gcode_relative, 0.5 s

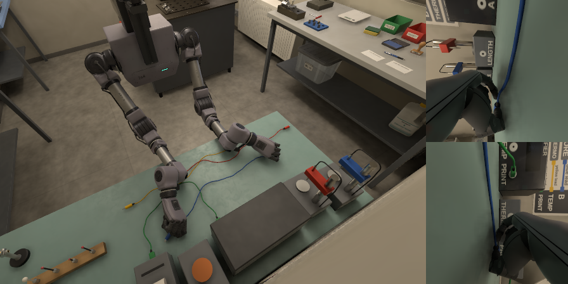R 778 -226 5, 45 -66 -60, 88 45 16, 7, tips 15 30 108, 22 62 109, 5 44 75, -11 40 66, -27 38 60. L 674 348 4, 7 78 -62, -99 -5 -16, 7, tips 15 -30 108, 22 -62 109, 5 -43 74, -11 -40 66, -27 -38 59. Base. Camera 1051 -148 815, -56 26 -78, 47 88 -5

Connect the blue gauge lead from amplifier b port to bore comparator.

T1 G91 G1 X0.2 Y-0.2 Z-0.3 A0.0 B0.0 C0.0 S0.0
T1 M100 (thumb) 0.0 3.0 0.0
T1 M100 (index) -0.7 -4.5 -0.8
T2 G91 G1 X0.3 Y0.3 Z-0.3 A0.0 B0.0 C0.0 S0.1
T2 M100 (thumb) 0.0 -3.9 0.1
T2 M100 (index) -0.8 5.3 -0.6
